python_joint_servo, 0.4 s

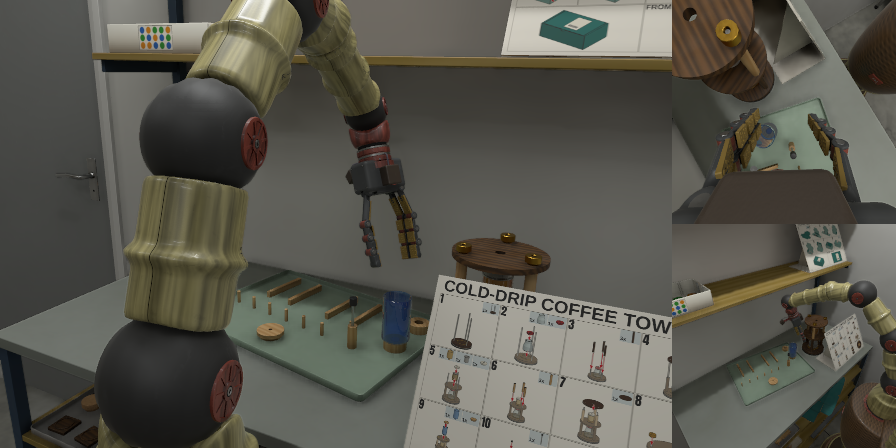R joints 8 19 20 78 -17 75 131, 596 -160 1061, -24 -26 -93, -73 68 0, 77. Torso joints 188. Base. Camera -361 -225 1397, 94 17 -28, 19 -98 2
arm.servo_j([0.141, 0.338, 0.347, 1.364, -0.304, 1.316, 2.295])
arm.gripper.move(0.077)
torso.move(0.188)
base.move(0.000, 0.000, 0.000)

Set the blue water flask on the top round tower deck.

arm.servo_j([0.075, 0.529, 0.338, 1.218, -0.464, 1.315, 2.212])
